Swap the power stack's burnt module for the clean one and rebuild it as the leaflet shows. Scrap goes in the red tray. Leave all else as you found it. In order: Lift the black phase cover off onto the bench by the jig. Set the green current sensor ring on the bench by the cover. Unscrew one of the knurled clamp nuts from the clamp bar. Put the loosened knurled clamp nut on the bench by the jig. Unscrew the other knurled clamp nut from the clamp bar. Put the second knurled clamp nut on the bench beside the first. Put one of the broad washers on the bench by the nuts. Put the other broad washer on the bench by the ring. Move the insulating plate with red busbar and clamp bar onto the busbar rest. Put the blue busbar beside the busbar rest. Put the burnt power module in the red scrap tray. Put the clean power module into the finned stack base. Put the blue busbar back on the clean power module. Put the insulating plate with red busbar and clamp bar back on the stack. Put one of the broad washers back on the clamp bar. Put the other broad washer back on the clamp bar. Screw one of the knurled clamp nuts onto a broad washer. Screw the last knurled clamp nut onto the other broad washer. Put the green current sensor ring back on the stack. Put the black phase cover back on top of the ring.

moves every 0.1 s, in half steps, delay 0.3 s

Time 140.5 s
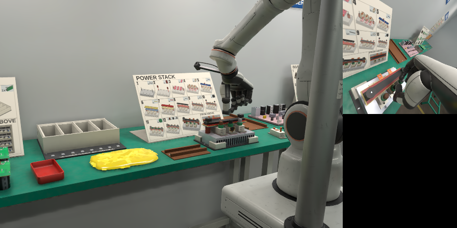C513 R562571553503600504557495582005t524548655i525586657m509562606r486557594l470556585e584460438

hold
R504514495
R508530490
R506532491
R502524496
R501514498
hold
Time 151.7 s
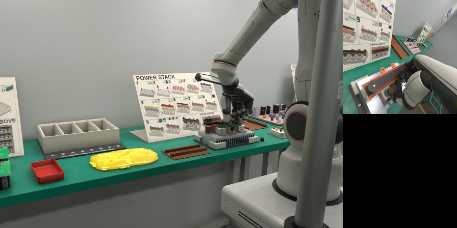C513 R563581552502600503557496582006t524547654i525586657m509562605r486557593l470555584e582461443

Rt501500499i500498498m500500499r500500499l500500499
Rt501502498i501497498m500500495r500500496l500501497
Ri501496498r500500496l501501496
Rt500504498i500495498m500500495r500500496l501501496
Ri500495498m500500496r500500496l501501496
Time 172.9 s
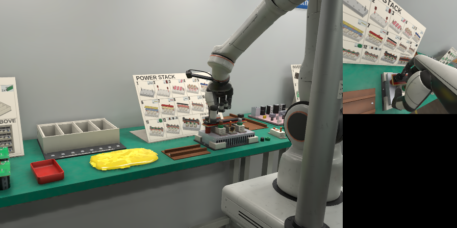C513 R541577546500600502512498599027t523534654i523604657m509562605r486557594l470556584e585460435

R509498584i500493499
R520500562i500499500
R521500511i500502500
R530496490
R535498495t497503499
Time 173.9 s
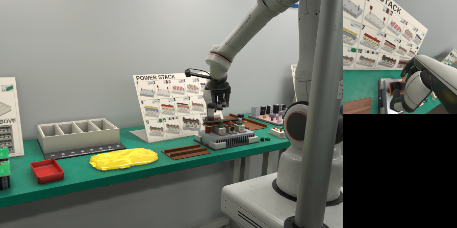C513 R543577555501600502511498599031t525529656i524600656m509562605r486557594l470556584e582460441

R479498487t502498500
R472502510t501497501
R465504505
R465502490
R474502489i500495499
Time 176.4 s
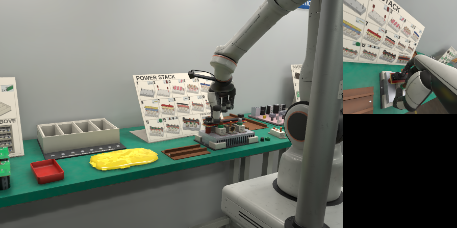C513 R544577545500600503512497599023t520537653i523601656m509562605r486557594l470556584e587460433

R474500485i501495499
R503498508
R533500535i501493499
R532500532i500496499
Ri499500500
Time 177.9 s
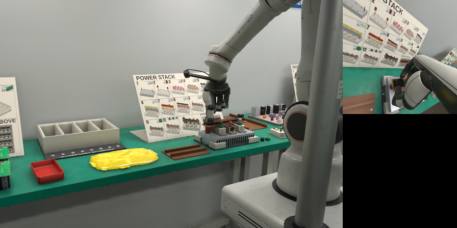C513 R540577551500600502511498599017t524540655i524594656m509562605r486557594l470556584e583460439

Rt500504500i500495500
Rt500504500i499500500
Rt500500499i500498499
Rt500502498i501496498m500500498r500500498l501500499
Rt500504497i501493497m500499495r500500496l501501496
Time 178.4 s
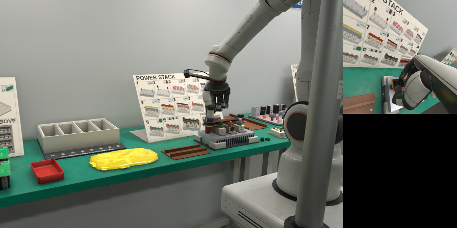C513 R540577551500600502511498599010t524543655i525587657m509562605r486557594l470556584e583460439

Rt500506498i501493497r500500496
Rt500506498i501492497m500500495r500500496l501501496
Rm500500495r500500496l501501497
Rm500500496r500500496l500501497
Rt501506498m500500496r500501496l500500497
Rm500500496r499501496l500501497
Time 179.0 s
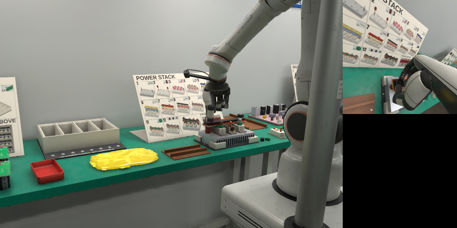C513 R540577551500600502511498599009t524544654i525586656m509562599r486557589l470557579e583460439

R501498498500498500500m500500496r499501496l500501497
R501498498500484500500m500501496r499501496l500501497
R501496498500470500500
R501496498499464502500m500502498r500502498l500501498
R501494498499464502500
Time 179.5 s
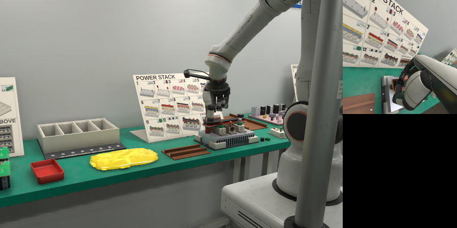C513 R540577551500600502509498600009t525544654i525586657m509561592r486558582l470559574e583460439

R501494498500468500500
R501494498502472501500r499502499
R501494498501484503500
R501494498
hold
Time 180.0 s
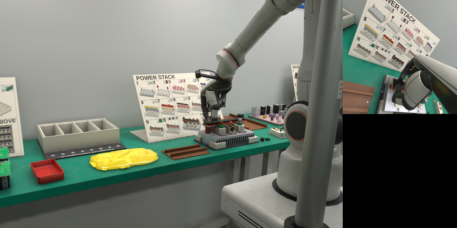C513 R540577551501600501478499598010t526544655i525587657m509564589r486560580l469560572e585460437

hold
hold
R501484498
R500470500
R504462502
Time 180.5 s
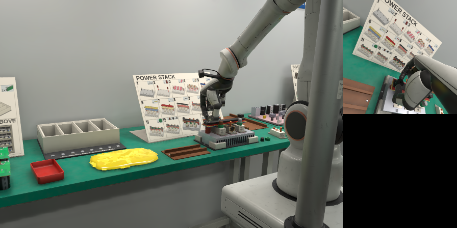C513 R540576551500600502474498596010t525544654i525586657m509564589r485561579l469560572e586460437

R513468505
R536476519500502500500
R562488534500506500500
R580496543500508500500
R590498549500508500500
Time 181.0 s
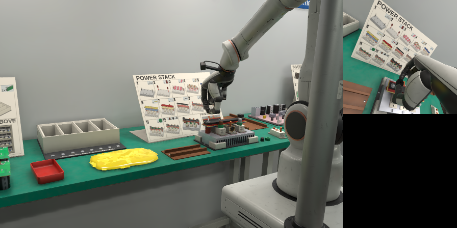C513 R542569552500600502474498596010t525544654i525586657m509564589r485561579l469560572e587460433

R592500550500508500500
R592500550501510498500
R590500549501510498500
R592500550501508498500
R594500551501508498500
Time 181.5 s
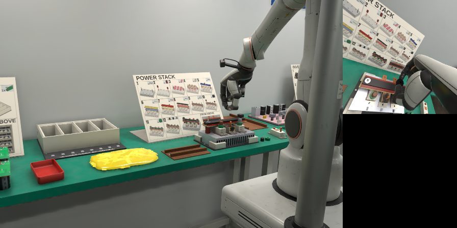C513 R564568565499600501481498598010t525544654i525586657m509564589r485561579l469560572e587460439

R588502549501508498500
R578520542503508499500
R563544532503506499500
R543572522501504498500
R527590513502504496500
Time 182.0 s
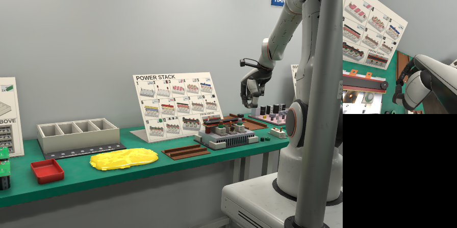C513 R589569579499600501488499599010t525544654i525586657m509564589r485561579l469560572e590462451

R513592505
R504584500503502499500
R501566498
R500552496
R497532497
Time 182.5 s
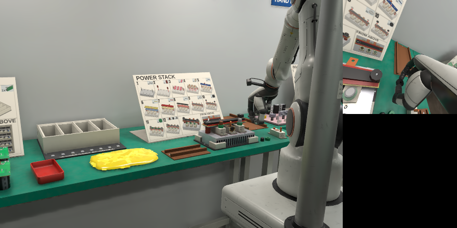C513 R598590584500600501491499600010t525544654i525586657m509564589r485561579l469560572e593467466

R497518497
hold
hold
hold
hold
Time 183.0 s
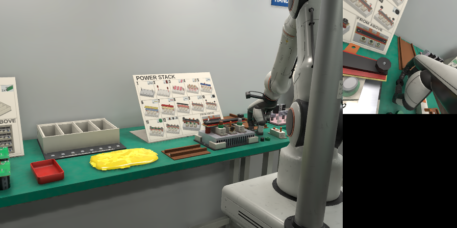C513 R598600583500600501491499600010t525544654i525586657m509564589r485561579l469560572e594470472

hold
Rt499506498
hold
R499498497
hold
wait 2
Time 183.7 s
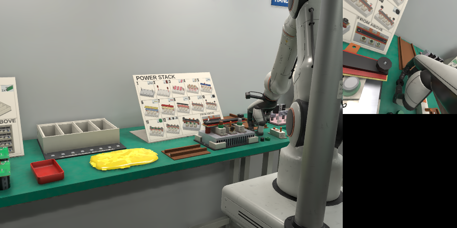C513 R598600583500600501492499600010t524544654i525586657m509564589r485561579l469560572e594470472

R500500500t501503499i501496498
Rt501500500i500499500
R499500497t500499500i500501500
Rt500499500i500502500
Rt500498500i500502500
Rt500497500i500503500
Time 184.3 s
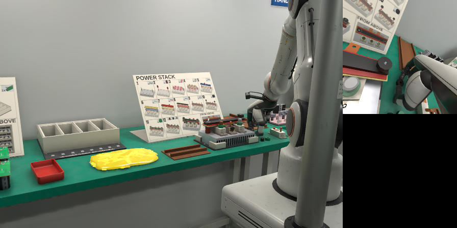C513 R598601584500600501491499600011t524543655i525586657m509564589r485561579l469560572e594470472

Rt500496500i499506500m500499506r500498505l501498505
Rt500498500i499505499m500498510l500498504
R501490498m500498511r500498509l501497508
R501474498t500494500i499507499m499500508r500498507l500499505
R500454500i499506500m499500505r500500505l500500504
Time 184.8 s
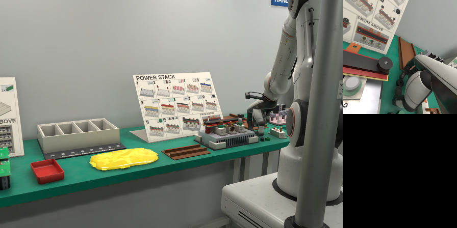C513 R598601583500600501491499600018t523539655i524592657m509563593r485559582l469558575e594470472

R498434499500498500500t500496500m500500503r500500503l501500502
R495420496500492500500m500500502r500500503l501500502
R492410493500486500500l501500502
R485410490500478500500r500499502l501500502
R476420484498464499500
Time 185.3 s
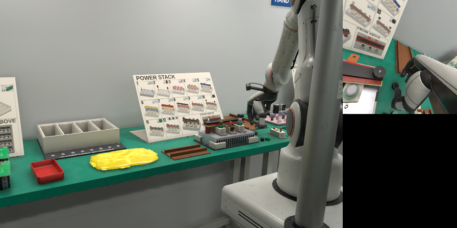C513 R597589583500600502490498599026t523533655i523600656m509561604r486558591l469556582e594468467

R470440479497454501500l500499501
R466462478498450504500l500499501
R462480476498446504500
R462494476497444501500
R461500478497444503500
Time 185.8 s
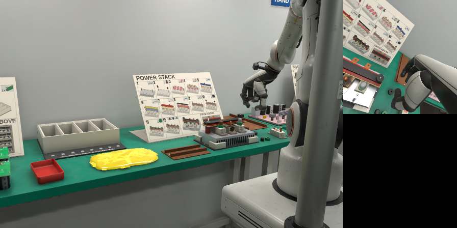C513 R591569579500600502460498592027t523533655i523600656m509562605r486557594l469556584e593464457

R462500476498446504500
R466502478498452504500
R473506482498462504500
R481514488497474503500
R490520494
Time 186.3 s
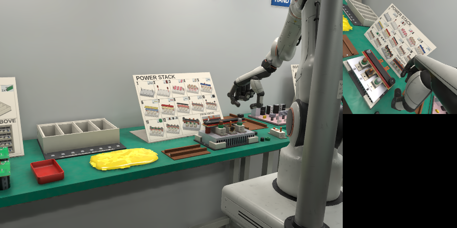C513 R581568573500600502420499560027t523533655i523600656m509562605r486557594l469555585e594465461

R496520498499496502500
R499512497
hold
hold
hold
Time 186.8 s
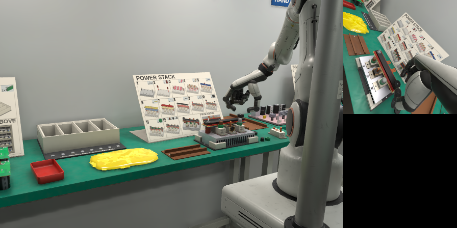C513 R578572571499600501411498546027t523533655i523600656m509562605r486557594l469555585e594468467

hold
R499510502
R498524504
R497526503
R504520500500500500500
R532508502
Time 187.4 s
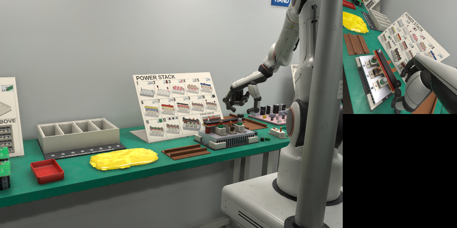C513 R578574571498600501411498547027t523533655i523600656m509562605r486557594l469555585e594468467

R550502503
R529500499
R494500489
R477498476
R479498466
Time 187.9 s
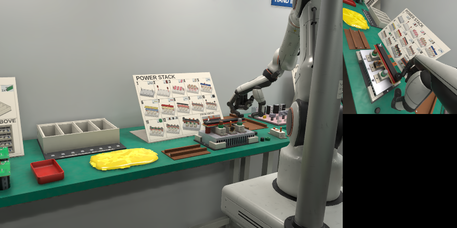C513 R584578573498600501412498547028t523533655i523602657m509562605r486557594l469555585e597470471

R492498460i501496499
R498498467
R461498501i501493498
R425498536
R448500537i500499500
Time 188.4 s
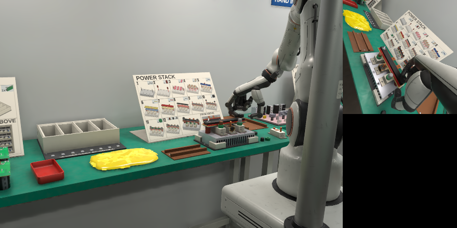C513 R580578566499600501412498547029t523533655i523604657m509562605r486557594l469555585e595467466

R493498523i500502501
R517496522
R517498528t496504499
R505498535t494505499
R501498530
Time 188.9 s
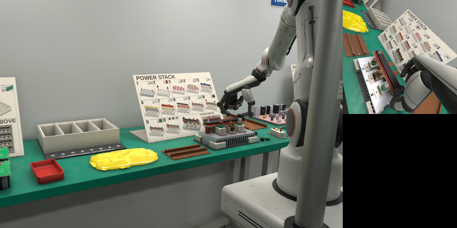C513 R572578572499600500412499547029t527530655i524599656m509562605r486557594l469555585e593469469

R535500499t496508498
R574500465
R553496461t501501500
R502496473t502498500
R478498474
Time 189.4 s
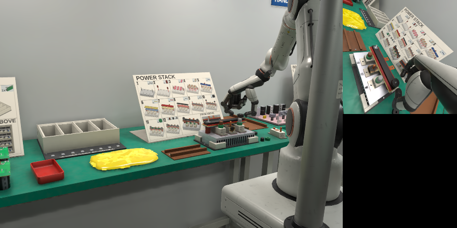C513 R579578576499600501411498546025t521535654i524600657m509562605r486557594l469555585e595471474

R479500466t501498500
R494498461i501497499
R498498467i501495498
R462498502
R424498538i500495498
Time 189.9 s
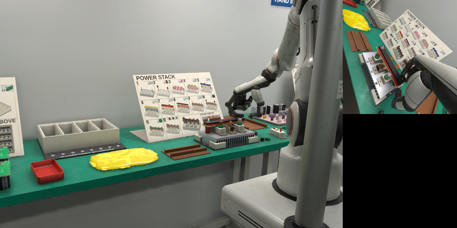C513 R580578568498600501412498547028t523533654i523603657m509562605r486557594l469555585e595468467

R446498538i500499500
R494498521i500501501
R518496520
R517498528t496504500
R505498535t495505499
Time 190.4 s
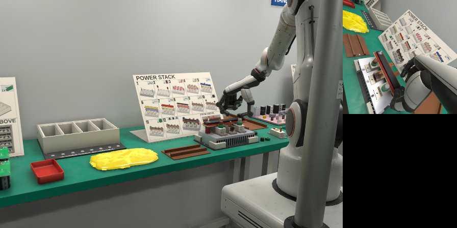C513 R571578571499600500412499547029t526530655i524599656m509562605r486557594l469555585e593468469

R501500530t494507498
R536500497
R574498465t499507498
R554496462t501501500
R502498475t502498501
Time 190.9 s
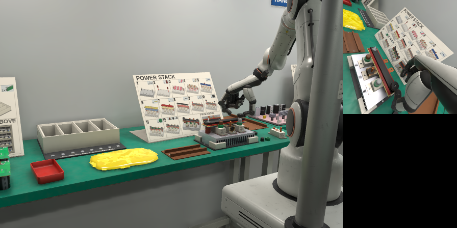C513 R575578578498600501411498546027t521532655i524600656m509562605r486557594l469555585e594471474

R478500474t502497501i500499500
R479500466
R494498461
R498498467i501496499
R462498502i501494498
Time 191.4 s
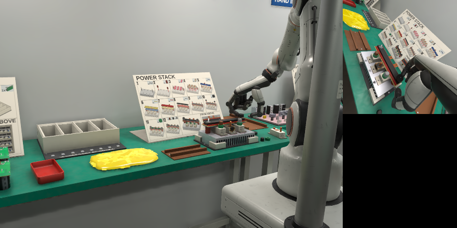C513 R581578570498600501412498547028t523534655i523603657m509562605r486557594l469555585e596469469

R425498536i501494498
R446500538i500499500
R494498521
R511496509i499502500
Rt497504499i500501500
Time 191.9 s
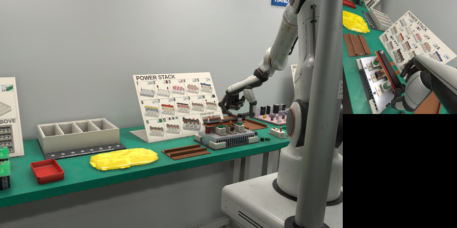C513 R571577570499600500411499546027t524531655i524598656m509562605r486557594l469555585e593468467

Rt496504499i500501500
Rt496505499
R500498504t495505499
R507498516t495506499
R510498528
R503498536t494507498
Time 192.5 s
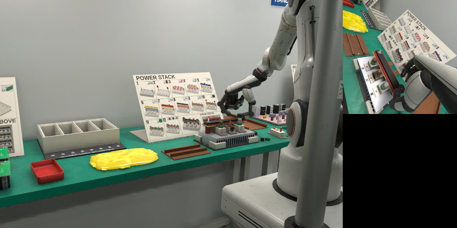C513 R572577572498600501412498547029t526530655i524600656m509562605r486557594l469555585e593469469

R499500530t495509497
R536500495
R575498464t502506498
R554496462t503499501
R502498475t503496501
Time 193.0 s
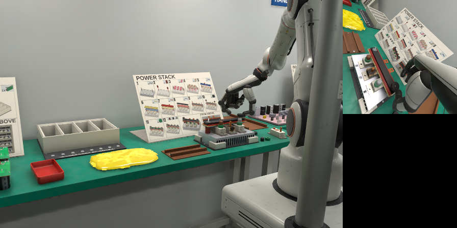C513 R574577578498600501412498547027t519533654i523600656m509562605r486557594l469555585e594471474

R478500474t502496502
R482500465t501497501
R494498461i501496499
R498498469i501494499
R462498502
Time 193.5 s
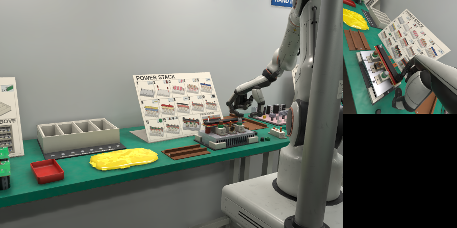C513 R581577571498600501412498547027t523534654i523603657m509562605r486557594l469555585e596469469

R425498536i500494499
R446500538i500499500
R495498522i500502500
R519496523
R518498529t497504499
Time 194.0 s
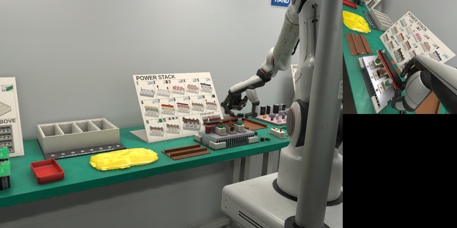C513 R572577569498600501412498547026t523533655i524598656m509562605r486557594l469555585e593468467

R505498535t495505499
R501500530t494507498
R535500499t496508497
R574500465t499507498
R554496462t501501500
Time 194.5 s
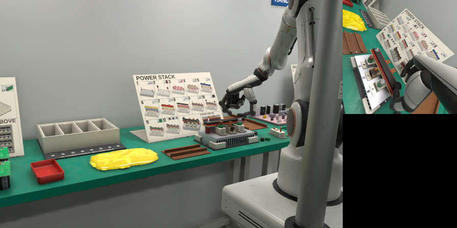C513 R574577576498600501412498547031t525528656i524600656m509562605r486557594l469555585e594470472

R504496474t502498501
R478498474t502497501
R479500466
R492500460i500496499
R498500467i501495499
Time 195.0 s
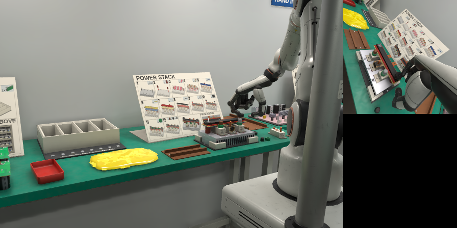C513 R583577572498600502412497547025t522535654i523602657m509562605r486557594l469555585e597469470

R462498502i501494499
R425496536i501494499
R446498538i500499500
R495498524i500502500
R519498523
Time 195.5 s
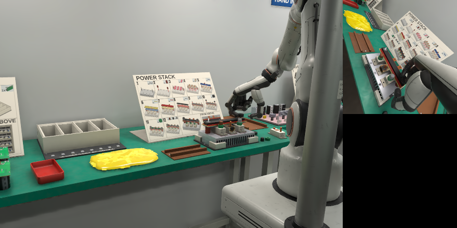C513 R578577566498600501412498547026t524533655i524600656m509562605r486557594l469555585e594467465

R517498528t496503499
R504498534t494505499
R501500530
R535500499t496508497
R574500465
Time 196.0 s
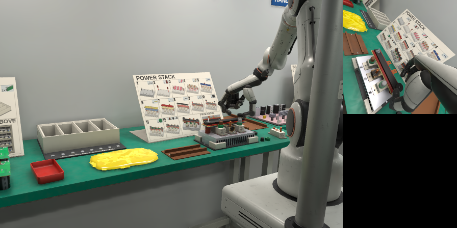C513 R574577574499600501412498547031t528529656i524600656m509562605r486557594l469555585e594470471

R554496462t501501500
R502498475t502498501
R478500474
R479500466t501498501i500498500
R494500461i501496499
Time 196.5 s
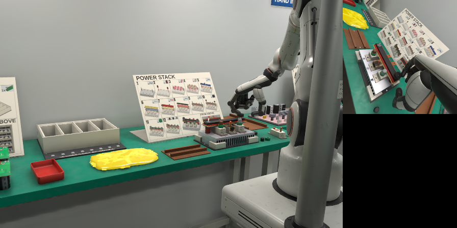C513 R584577573498600502412497547025t521536653i523602657m509562605r486557594l469555585e597470470

R498500469i501495499
R462498502i501494499
R425496536i500494499
R446498538i500499500
R494498521i500502500
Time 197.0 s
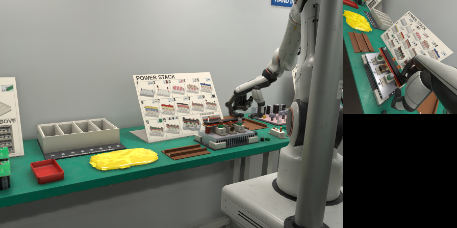C513 R580577566498600501412498547028t523533655i523603657m509562605r486557594l469555585e595467464

R511498509
Rt497503499
Rt496504499
hold
R502498505t495505498
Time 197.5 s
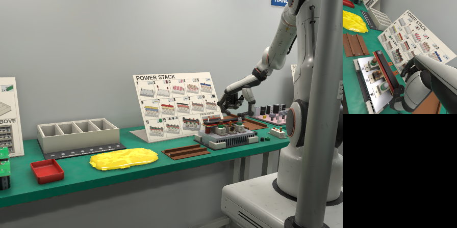C513 R572577572499600500412499547029t526530655i524600656m509562605r486557594l469555585e593469469

R507498516t495505498
R510498528t494506498
R503498536
R499500530t494508498
R536500497
